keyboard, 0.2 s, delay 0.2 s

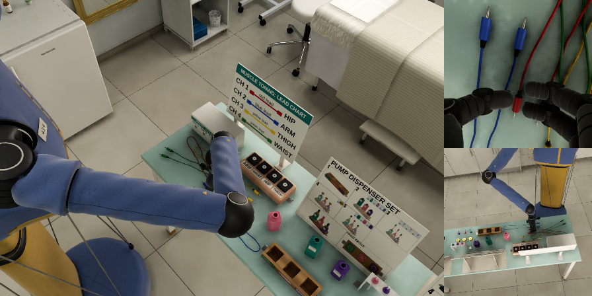R -8 1495 879, 5 100 1, 64 -4 77, 13, tips 0 -18 158, 15 17 160, -15 17 160. Base. Camera 2337, 0 80 60, 100 0 0

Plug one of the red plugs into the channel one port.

> d2 f3 s1 e1
